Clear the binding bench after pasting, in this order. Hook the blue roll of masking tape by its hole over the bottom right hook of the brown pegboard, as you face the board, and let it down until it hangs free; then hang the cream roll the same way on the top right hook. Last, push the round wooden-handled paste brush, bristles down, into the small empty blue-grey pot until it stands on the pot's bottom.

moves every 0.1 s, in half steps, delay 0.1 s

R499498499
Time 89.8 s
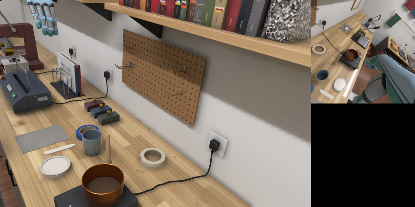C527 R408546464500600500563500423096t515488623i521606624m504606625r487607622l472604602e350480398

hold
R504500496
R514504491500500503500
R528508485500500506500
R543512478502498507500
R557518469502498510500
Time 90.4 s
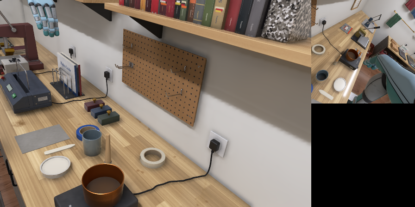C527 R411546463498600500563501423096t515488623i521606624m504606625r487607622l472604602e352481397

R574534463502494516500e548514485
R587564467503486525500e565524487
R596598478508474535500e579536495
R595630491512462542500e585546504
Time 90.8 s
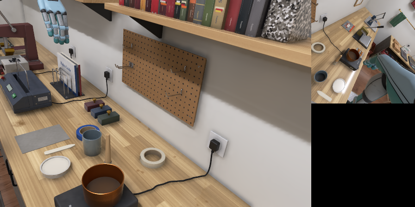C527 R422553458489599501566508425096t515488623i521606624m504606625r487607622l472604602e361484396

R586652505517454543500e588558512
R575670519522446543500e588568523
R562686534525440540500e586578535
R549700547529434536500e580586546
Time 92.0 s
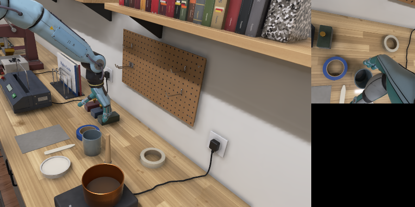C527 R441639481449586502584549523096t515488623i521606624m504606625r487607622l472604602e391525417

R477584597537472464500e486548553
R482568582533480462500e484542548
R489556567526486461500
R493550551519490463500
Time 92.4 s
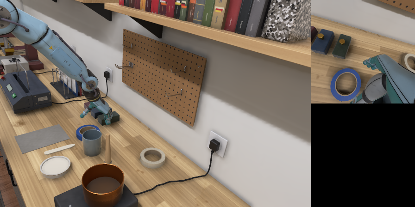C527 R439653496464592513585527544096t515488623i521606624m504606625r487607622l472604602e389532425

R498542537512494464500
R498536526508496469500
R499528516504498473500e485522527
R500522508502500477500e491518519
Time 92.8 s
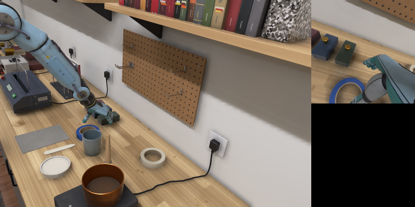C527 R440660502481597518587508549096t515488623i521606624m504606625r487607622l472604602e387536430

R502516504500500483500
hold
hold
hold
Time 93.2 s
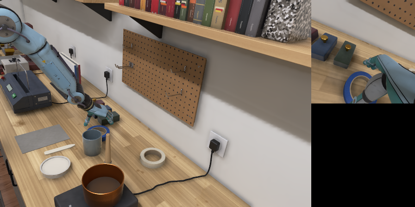C527 R441663503489598518587500549096t515488623i521606624m504606625r487607622l472604602e386538431

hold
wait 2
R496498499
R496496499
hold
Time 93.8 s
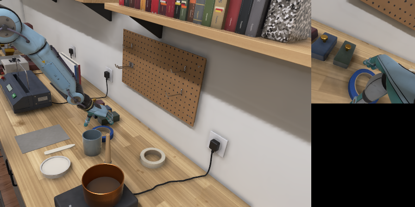C527 R441663503490598518587500549096t515488623i521606624m504606625r487607622l472604602e386538432

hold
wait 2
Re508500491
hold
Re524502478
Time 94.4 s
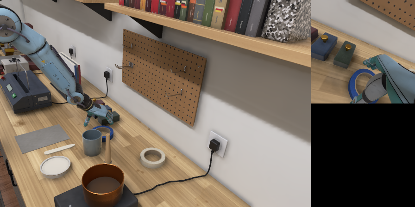C527 R440663503490598518587500549096t515488623i521606624m504606625r487607622l472604602e386538431

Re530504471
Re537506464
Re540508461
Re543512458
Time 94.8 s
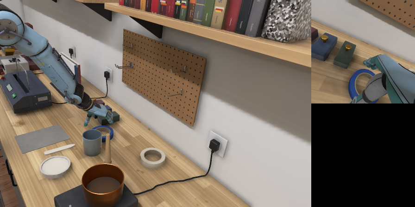C527 R440663503490598518587500549096t515488623i521606624m504606625r487607622l472604602e391539426

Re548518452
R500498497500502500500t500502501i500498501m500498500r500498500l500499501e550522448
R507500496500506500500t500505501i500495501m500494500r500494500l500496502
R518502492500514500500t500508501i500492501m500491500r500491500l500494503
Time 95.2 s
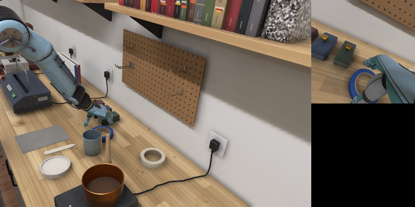C527 R441663503490598518588500548096t515489623i521605625m504605625r488605622l472604603e398541419

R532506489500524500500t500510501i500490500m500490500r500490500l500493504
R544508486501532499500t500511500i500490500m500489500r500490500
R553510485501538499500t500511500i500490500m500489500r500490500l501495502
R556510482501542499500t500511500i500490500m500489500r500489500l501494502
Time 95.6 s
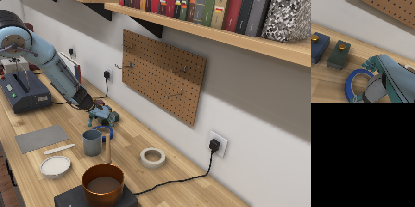C527 R446664501492598519593500537075t515502625i521592625m504592625r488593622l472596607e398544420

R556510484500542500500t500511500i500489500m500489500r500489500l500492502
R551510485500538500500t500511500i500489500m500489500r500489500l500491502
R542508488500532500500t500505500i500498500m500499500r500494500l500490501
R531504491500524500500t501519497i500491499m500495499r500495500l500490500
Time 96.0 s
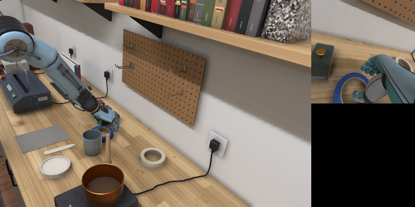C527 R455666499497598521599500516049t515515625i521579625m504579625r488579622l472586609e398548422

R517502494t500499500i500498500m500498500r500499500l500498500
Rt499500500i500497500m500496500r500498500l500498500
Rt500506499i500495500m500497500l500499500
Rt500499500i500500501m500499500l500497500
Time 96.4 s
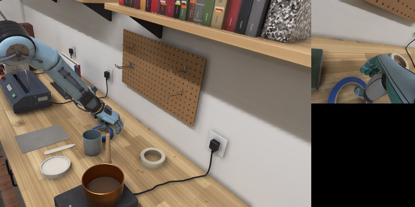C527 R458667498498598521600501508042t515519624i521575625m504576625r488577622l472580609e398550422

Ri500501500
hold
R499500499
R499504499
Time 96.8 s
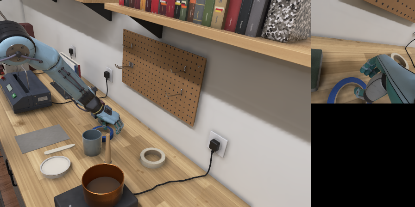C527 R458667498498598521600500508041t515519624i521575625m504575625r488576622l472578609e398550422

R500508500
R500512500500500497500
R500512500
R499514499
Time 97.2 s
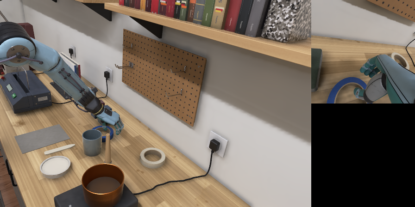C527 R459668498499598521600500508042t515519624i521575625m504575625r488576622l472578609e398552423

R499512499
R499512499
R499512499
R499512499
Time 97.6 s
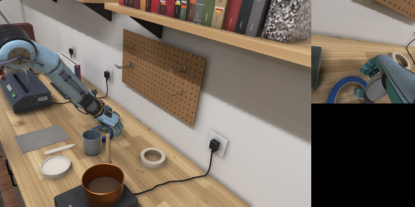C527 R459671498499598521600499508042t515519624i521575625m504575625r488576622l472578609e398553423

R497512500
R497512500
R497512500
R499512499
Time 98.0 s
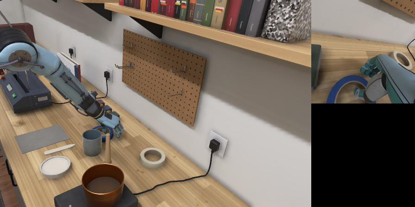C527 R459673498499598521600499508042t515519624i521575625m504575625r488576622l472578609e399555424

R499510499
hold
hold
hold
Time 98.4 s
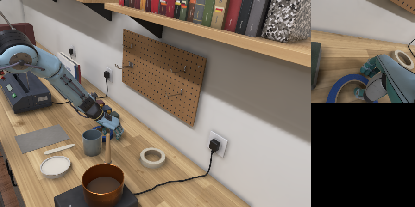C527 R459675498499598521600499508042t515519624i521575625m504575625r488576622l472578609e399557424

hold
Rt500503500i500496500m500497500r500496500l500496500
Rt500504500i500495500m500495500r500495500l500495500
Rt500504500r500495500l500495500
Rt500504500i500495500m500495500r500495500l500495500
Rt500503500i500495500m500495500r500495500l500495500
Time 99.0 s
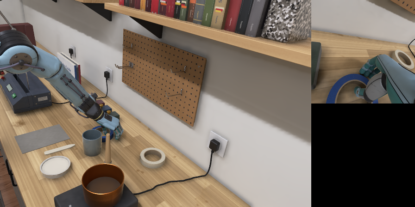C527 R459675498499598521600499508033t515522624i521571625m504571625r488571622l472573609e399557424

Rt500503500i500495500m500495500r500495500l500495500
Rt500504500i500495500m500495500r500495500l500495500
Rt500504500i500495500m500495500r500495500l500495500
Rt500504500i500495500m500495500r500495500l500495500
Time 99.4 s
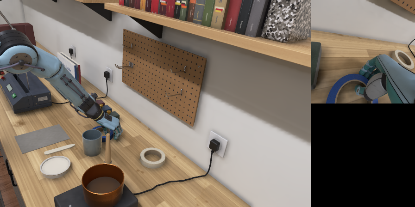C527 R459675498499598521600499508023t515526624i521564625m504565625r488565622l472566609e399557424

Rt500504500i500495500m500495500r500495500l500494500
Rt500504500i500495500m500495500r500495500l500494500
Rt500504500i500495500m500495500r500495500l501494500
Rt500499500i500499500m500495500r500495500l501494500
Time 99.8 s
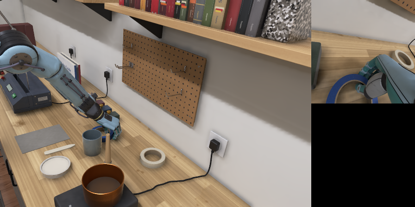C527 R459675498499598521600499508014t515530624i521560626m504558625r488558622l472559609e399557424

Ri500500499m500495500r500495500l500495500
Rt500510498i500494498m500499499r500495500l500497500
Rt502525492i499487495m500497497
Rt504536485i499482493m500494496
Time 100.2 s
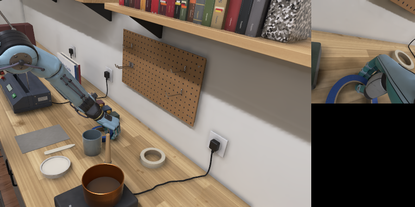C527 R459675498499598521600499508012t515530625i521558625m504556626r488552622l472554609e399557424

Rt504535484i499480492m500491496r501495498
R499486499i499479491r501494497l500499500
R499468499500502500500m501490495r501493497
R503436494506504500500r501494497
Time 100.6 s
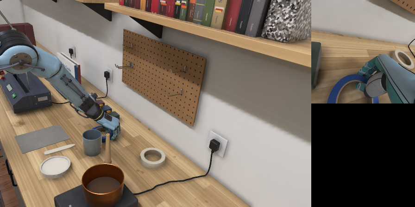C527 R459674498499598521600499508009t516532624i528556625m503557625r488552622l472553609e399556424

R510406487510508498500
R522394474520514497500
R533400462530522498500t503535484i490481491
R541414454537528496500
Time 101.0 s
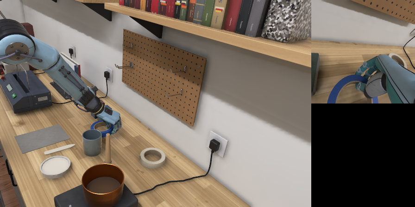C527 R461661496502596527600498503009t516532624i529555625m504556625r488552622l472553609e399544419

R547426451541530495500
R548430449544532495500t504534484m501492497r500497499
R547434451544530495500
R548436449544532495500
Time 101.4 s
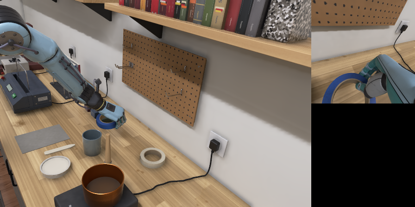C527 R469649489510588546599496485010t516532624i520559626m504555624r488549621l472553609e404537407

R547440451544530495500
R547440451544532495500
R547444451545532493500
R545446452545532493500r500499500
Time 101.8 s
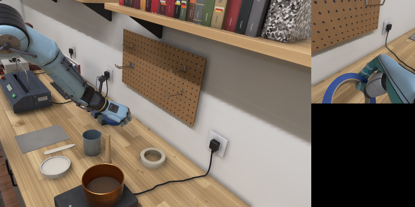C527 R477639482522575563595499468010t516532624i520559626m504555625r488549621l472553609e409536395

R545448452544532495500
R545450452544530495500
R547452454542530493500r501500500
R547456454542532493500
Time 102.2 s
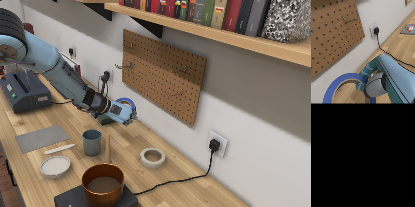C527 R485631475536558573588505453010t516532624i520559626m504555625r487549621l472553609e413538384

R546458455542532493500
R546458455545532493500r500498499
R547460454545532493500
R546462455545532493500
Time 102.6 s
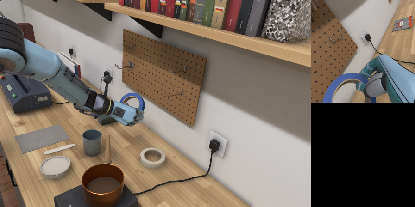C527 R493624468551539577579515440010t516532624i519559626m504555625r488550621l472553609e416542377

R547464456544532495500
R547466456542530493500
R547468456542530493500
R546470458542532493500
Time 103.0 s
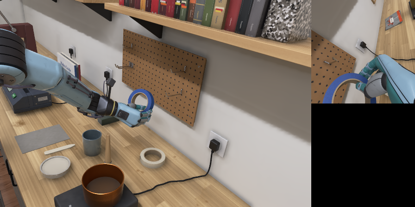C527 R502618461565519574569527433010t515532624i519559626m504555625r488550621l472553609e419547372

R546472458542532493500
R543474461542530493500
R542478462539528493500
R536480468535524495500t503534484i500476489m500493497r500499499
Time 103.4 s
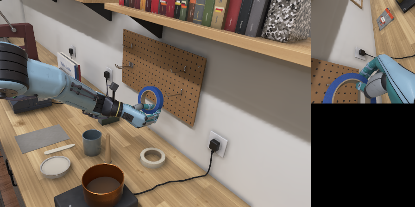C527 R510613454577501564558541430009t515532624i519559626m504555625r488550621l472553609e420553370

R526486475525520497500
R518488484517512497500
Rt504533485r501496499
hold
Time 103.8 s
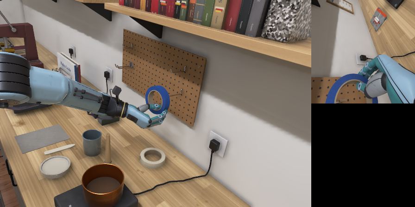C527 R515611450583491555552550430009t514533624i522558626m504556625r487552622l472553609e421556370

hold
hold
R509498511499504501500
R523498522497508503500
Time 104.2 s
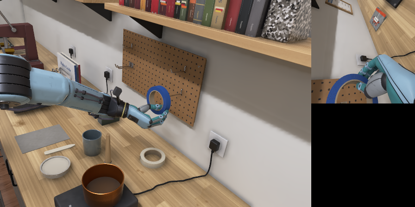C527 R515610450583490555552550431009t514533624i522558626m504556625r487552622l472553609e421556371

R541500539497508503500
R552502547497508503500
R558506549t506533485r501496498
R558510549
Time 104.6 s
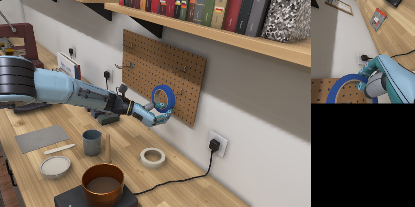C527 R522611456585492551548550428009t514533624i522558626m504556625r487552622l472553609e420562381

R552518544
R545524540
R533528532
R525526523r501495498
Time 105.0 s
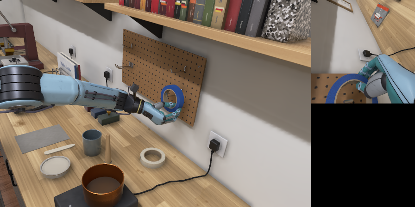C527 R531614463586492551547550427009t515533624i522558626m504556625r488552622l472553609e418571391

R514522514
R507518507
R501518501
R497516500
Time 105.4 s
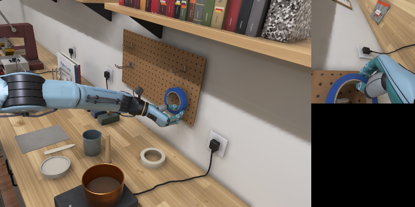C527 R534618465586492551547550427009t515533624i522558626m504556625r488552622l472553609e416577396

R497510500
hold
hold
hold
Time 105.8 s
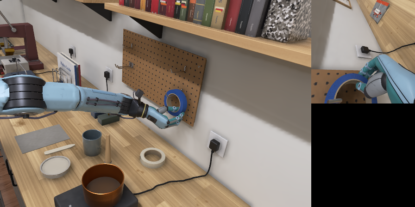C527 R534620466586492551548550427009t515532624i522558626m504556625r488551622l472553609e416578396

Rt504526490i498481492m500494497r500498499
R497500497t501509498i499493498m500498499r500499500
Rt499500500i501500500m500501500r500501500
Rt500499500i501501500l500501500
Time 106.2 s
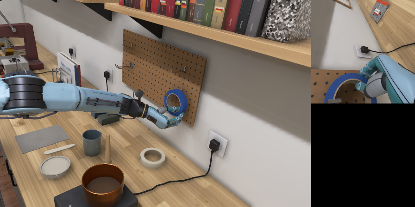C527 R534620465586492551547550427011t516531625i521559626m504556625r488551622l472553609e416578396

Rm500501500r500502500l500502500
Rt500501499i500501500m500502500r500502500
Rt500499499i500503500m500504500r500504500l500504500
Rt499496499i499506499m500508500r500509500l500508500
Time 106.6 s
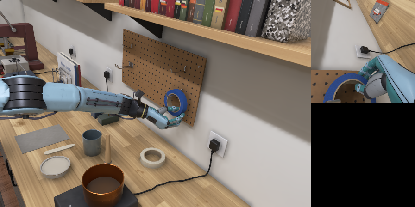C527 R534620465586492551547550427016t516528624i522561626m504558625r488553622l472555609e416578396

Rt499493499i499508499m500510500r500511500l501510500
Rt499491500i499510499m500511500r500514500l500514500
Rt500491500i500510500m500511500r500515500l499516500
Rt500491501i500511500m500511500l500516500
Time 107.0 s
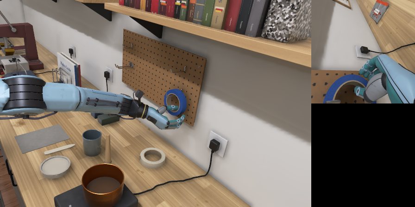C527 R534620465586492551547550427037t515520624i521572625m504571625r488569622l472571610e416578396

Rt500491500i500511500m500512500r500512500l500514500
Rt500490500i500511500m500512500r500513500l501512500
Rt500489500i500511500m500511500r500514500l500510499
Rt500488500i500511500m500511500r500513500l500509498
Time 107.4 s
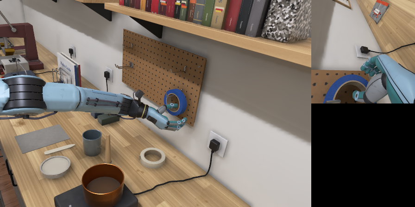C527 R534620465586492551547550427062t515508624i521585625m504586625r488585622l472589609e416578396

Rt500488500i500511500m500511500r500512500l500509497
Rt500489500i500511500m500511500r500511500l500508497
Rt500489500m500511500r500511499l500509496
Rt500491499i500509499m500510500r500509499l500508496
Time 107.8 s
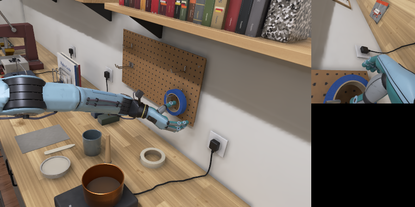C527 R534620465586492551547550427091t515493624i521599625m504599625r488600622l472598606e416578396

Rr500507500
Rr500504500
hold
hold
Rl500501500
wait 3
